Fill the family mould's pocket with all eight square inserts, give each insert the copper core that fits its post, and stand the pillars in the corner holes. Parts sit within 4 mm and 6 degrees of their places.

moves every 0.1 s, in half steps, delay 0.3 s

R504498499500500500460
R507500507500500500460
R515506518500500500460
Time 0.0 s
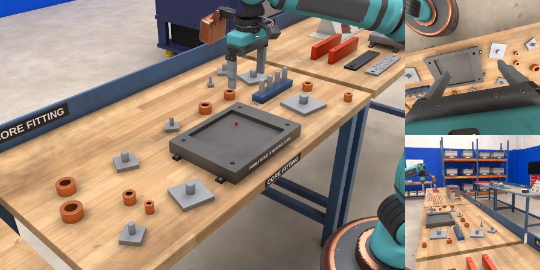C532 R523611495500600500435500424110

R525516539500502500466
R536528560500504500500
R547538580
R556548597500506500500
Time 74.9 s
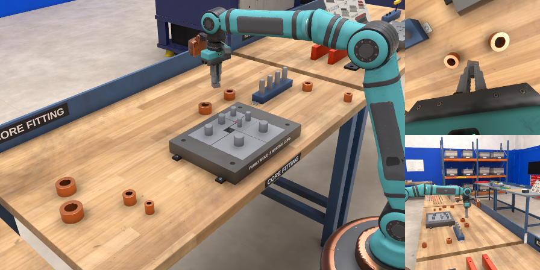C532 R506667617500600500427500432010

R523470356498472500500
R523472356498474500500
R523474356498474500500
R523482356498472500500
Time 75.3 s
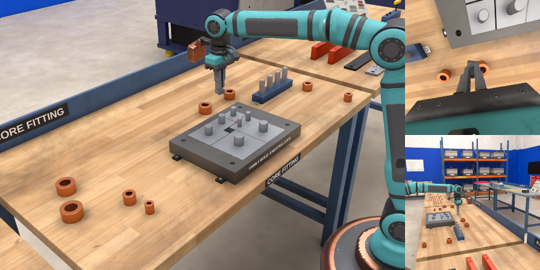C532 R509662593500600500439500421010

R523494356498472500500
R522516366498474500500
R520536382498478500500
R515554415498484500500
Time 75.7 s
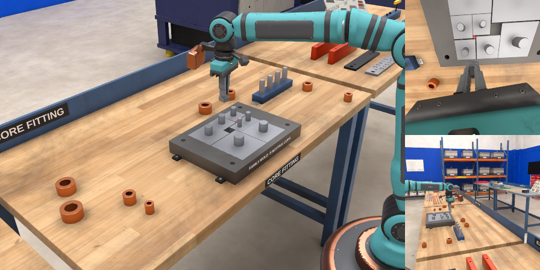C532 R512659570500600500452500412010

R509562446498490500500
R506554473
R505540489
hold
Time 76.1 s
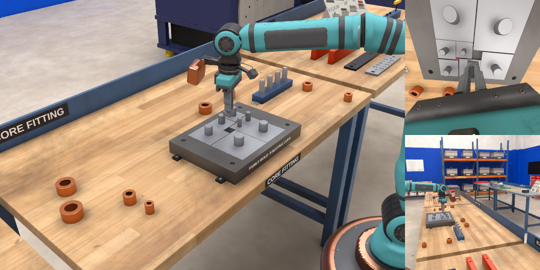C532 R515665552500600500463500407010

R502508500
hold
hold
hold
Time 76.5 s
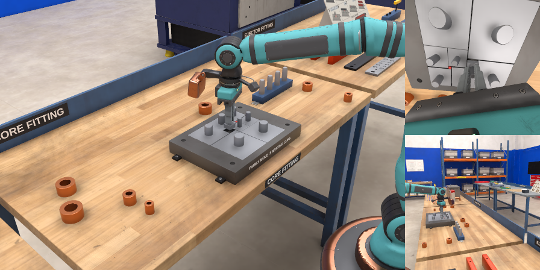C532 R515672550500600499464499407010

hold
hold
hold
R504496501
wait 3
R502498500
R502502500502500502500
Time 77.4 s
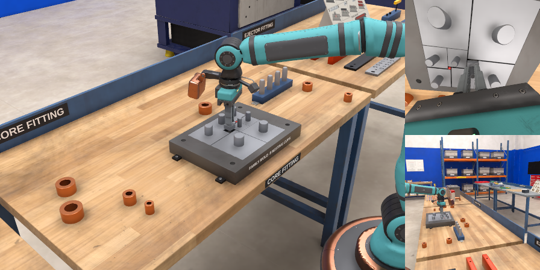C532 R515672550500600499464499407010

R502506500
R502508500
R502510500
R502510500
R502510500
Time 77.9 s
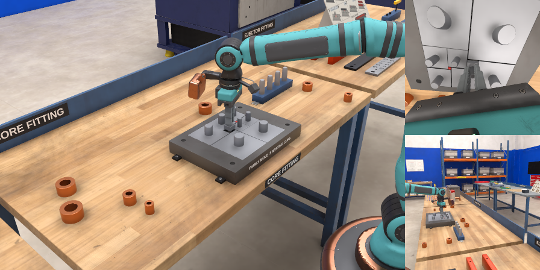C532 R515673550499600500464500407010

R502510500
R502508500
R502508500
R502508502
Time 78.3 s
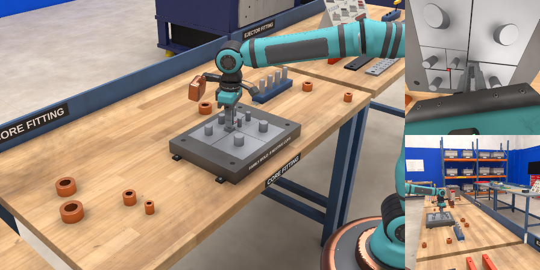C532 R515675550499600500464500407010

R502510502
R502508502
R504506499
hold
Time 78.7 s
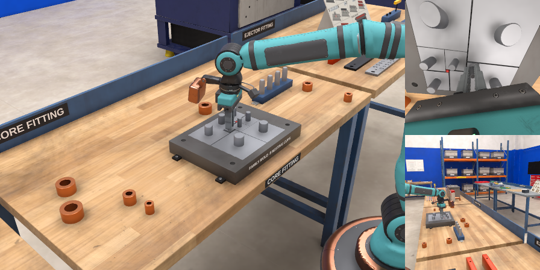C532 R515677550499600500464500407010

hold
R502500500
hold
hold
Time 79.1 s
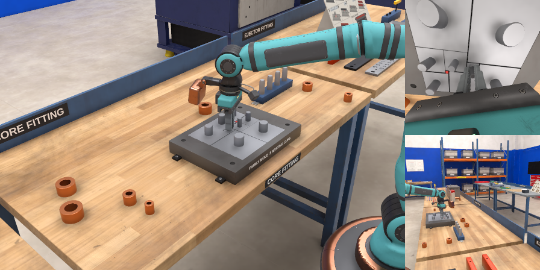C532 R515678550499600500464500407011

R502500500500500500511
R502498500
R504488499
R504472499
R502448498
R497424492
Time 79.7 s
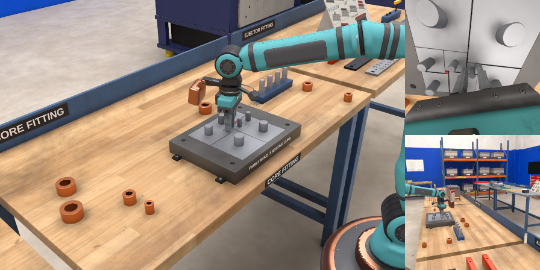C532 R515678550500600500464500407022

R484418470
R461430437
R441456405500500500523
R428484385
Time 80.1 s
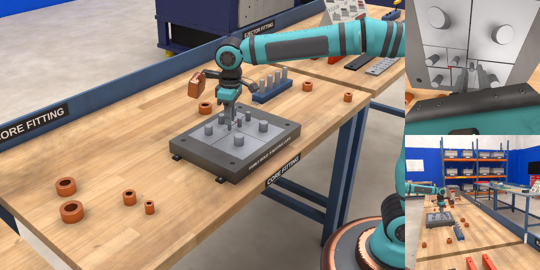C532 R514668548499600500464500407022

R423502377
R425512375
R423516375
R425518375
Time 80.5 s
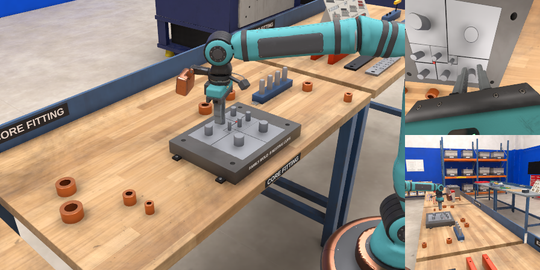C532 R504663532500600501464500407022

R422520373
R422520373
R423520375
R423520375
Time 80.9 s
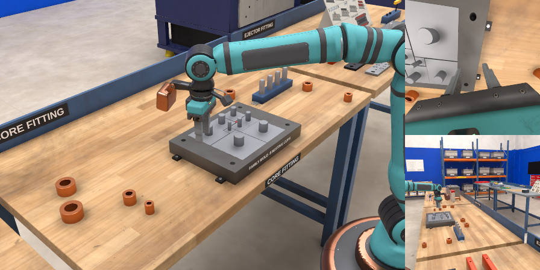C532 R490667512500600501464501407045

R423520375
R423518375
R425518377
R427518379
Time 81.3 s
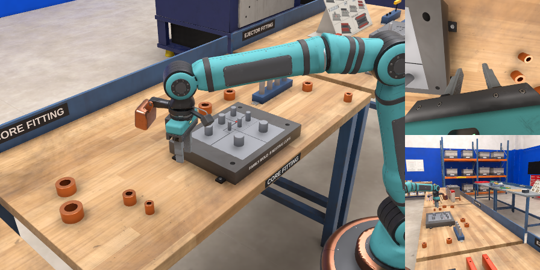C532 R477670491500600501464501407045

R432518388
R442518403
R458520429
R476524457
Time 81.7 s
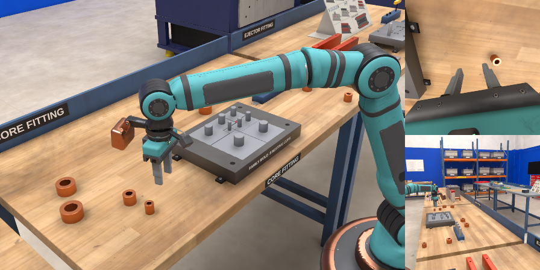C532 R465674472500600501464501407045

R489520479
R497512492
hold
R502498500500500500500
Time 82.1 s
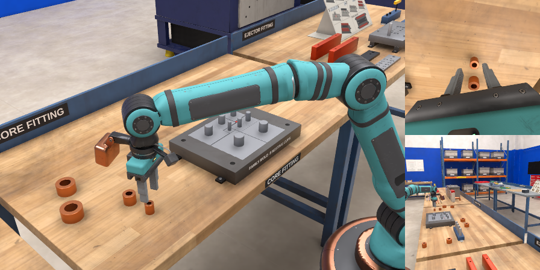C532 R459678462500600500464500407045

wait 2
R502500500
R502510500
R502524500
R502538502
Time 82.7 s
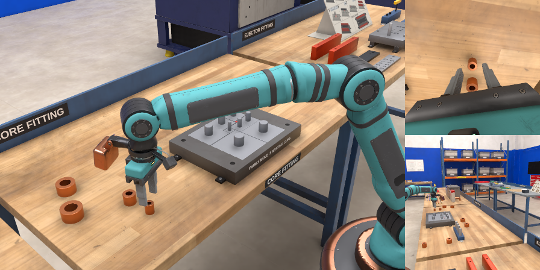C532 R458679462500600500464500407045

R504546501
R502540502
R504528499500500500460
R502514500500500500460
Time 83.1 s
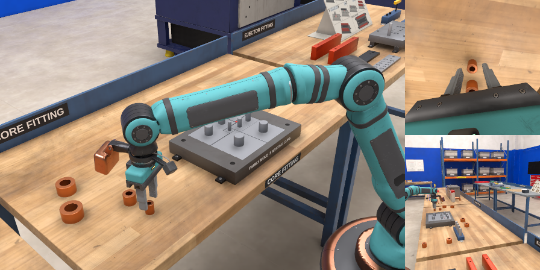C532 R458684462500600500464500407045

R502504500500500500462
hold
hold
hold
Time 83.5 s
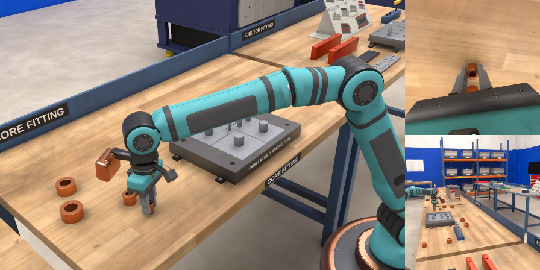C532 R458688462500600500464500407023

R505486503
R510472513
R525458535
R540452559
R558452585
R568458602
R576460613
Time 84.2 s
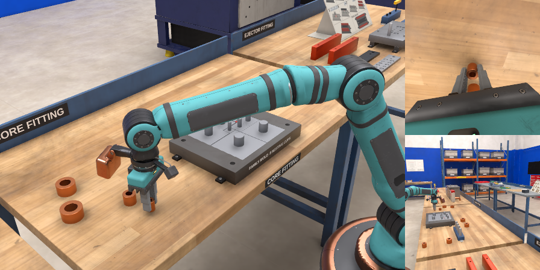C532 R460684465500600500464500407023

R579462618
R579464618
R579464618
R579464618
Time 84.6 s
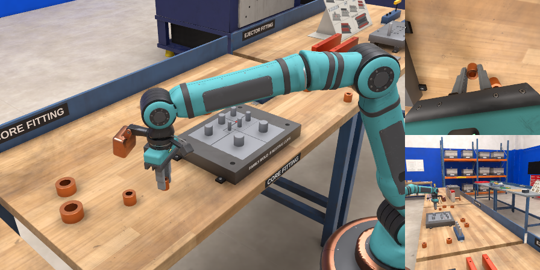C532 R471678481500600500464500407023

R579462620
R579462620
R579464618
R579464618
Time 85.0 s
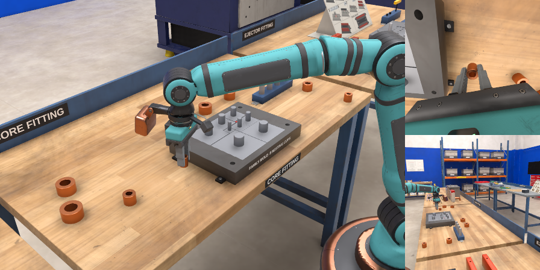C532 R483672501500600500464500407023

R579464618
R581464618
R579464618
R576472615
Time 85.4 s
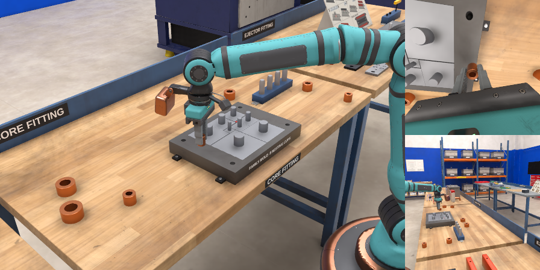C532 R496667520500600500464500407023

R571480607502500500500
R558500589
R545518567
R528528541
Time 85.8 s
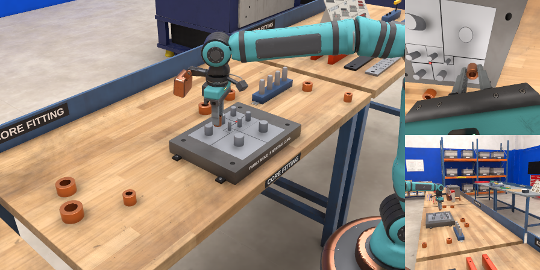C532 R508662539500600500464500407023

R515526520
R507516507
hold
R504500499
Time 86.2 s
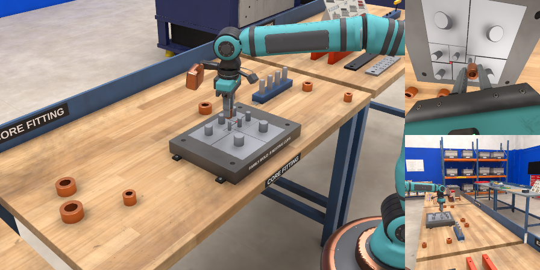C532 R515665550500600500464500407023

hold
hold
R502498500
R502502498
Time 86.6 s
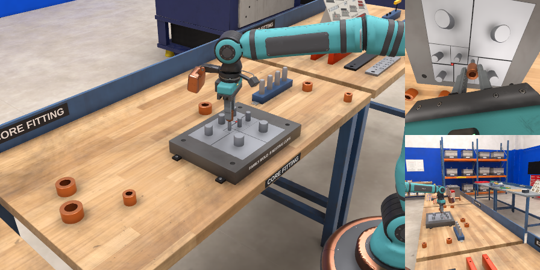C532 R515667550500600501464501407023

R502506498
R502508498
R502510500
R502510500
R502510500
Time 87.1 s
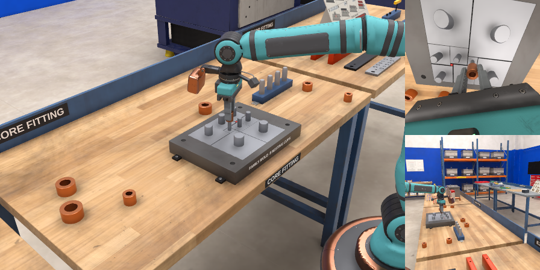C532 R515668550500600501464501407023

R502510500
R502510500
R502510502
R504512501
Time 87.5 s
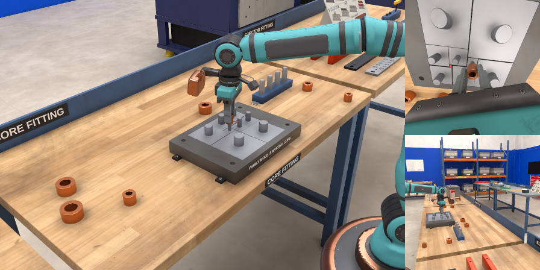C532 R515670550500600501464501407023

R504512499
R504512499
R502512500
R502512500
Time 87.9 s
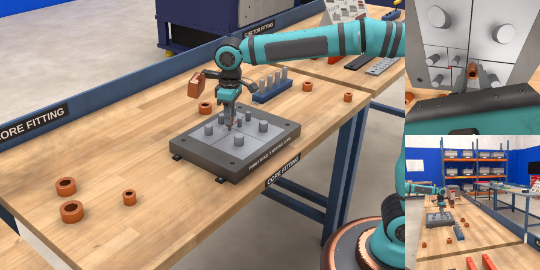C532 R515673550500600501464501407023

R502512500
R502512500
R502512500
hold
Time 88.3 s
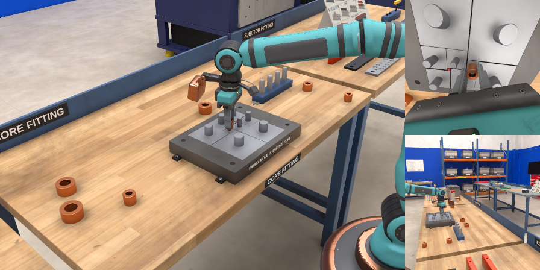C532 R515675550500600501464501407023

R502504502
hold
hold
R502500500500500500511
